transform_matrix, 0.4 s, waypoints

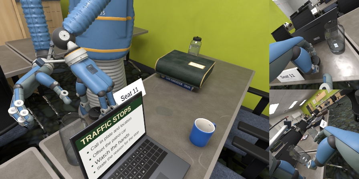R 855 -155 130, 64 65 -42, 71 -70 0, 120, tips 26 1 198, 37 148 200, 7 148 200, -22 149 194. L 822 17 83, 1 0 -100, -50 -87 0, 56, tips 27 -33 198, 42 -114 199, 11 -116 199, -18 -69 90. Camera 1342 104 559, -82 11 -57, 9 99 7
right matrix: 0.294 0.711 0.639 0.855 0.297 -0.703 0.646 -0.155 0.909 0.000 -0.418 0.130; gripper: 0.120; thumb: 0.026 0.001 0.198; index: 0.037 0.148 0.200; middle: 0.007 0.148 0.200; ring: -0.022 0.149 0.194
left matrix: 0.866 -0.500 0.010 0.822 -0.500 -0.866 -0.005 0.017 0.011 -0.001 -1.000 0.083; gripper: 0.056; thumb: 0.027 -0.033 0.198; index: 0.042 -0.114 0.199; middle: 0.011 -0.116 0.199; ring: -0.018 -0.069 0.090

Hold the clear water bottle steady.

right matrix: 0.297 0.711 0.637 0.923 0.297 -0.703 0.646 -0.087 0.908 -0.003 -0.420 0.115; thumb: 0.026 0.002 0.198; ring: -0.022 0.148 0.194
left matrix: 0.867 -0.499 -0.002 0.838 -0.499 -0.867 0.001 0.018 -0.003 0.000 -1.000 0.190; gripper: 0.041; thumb: 0.028 -0.059 0.193; index: 0.041 -0.101 0.197; middle: 0.011 -0.102 0.195
